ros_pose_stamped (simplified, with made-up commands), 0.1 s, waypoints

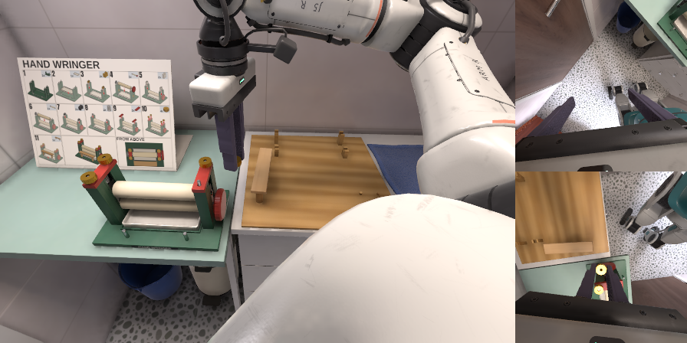R 392 -286 1057, 0 -1 -100, -39 92 -1, 24. L 335 286 1177, 0 0 -100, 0 -100 0, 128. Base. Head -48 42. Camera 126 -62 1335, 50 -55 -67, -74 -67 0
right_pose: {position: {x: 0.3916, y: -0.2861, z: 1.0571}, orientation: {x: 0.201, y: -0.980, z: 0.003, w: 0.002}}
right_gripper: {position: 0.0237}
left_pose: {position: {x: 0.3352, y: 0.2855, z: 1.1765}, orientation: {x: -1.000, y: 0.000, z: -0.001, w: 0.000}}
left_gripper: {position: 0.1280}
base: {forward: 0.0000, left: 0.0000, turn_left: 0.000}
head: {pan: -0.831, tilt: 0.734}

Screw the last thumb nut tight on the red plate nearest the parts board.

right_pose: {position: {x: 0.4036, y: -0.2455, z: 1.0685}, orientation: {x: 0.271, y: -0.963, z: 0.000, w: 0.001}}
right_gripper: {position: 0.0116}
left_pose: {position: {x: 0.3354, y: 0.2859, z: 1.1766}, orientation: {x: -1.000, y: 0.000, z: -0.001, w: -0.001}}
base: {forward: -0.0002, left: -0.0001, turn_left: -0.001}
head: {pan: -0.821, tilt: 0.735}
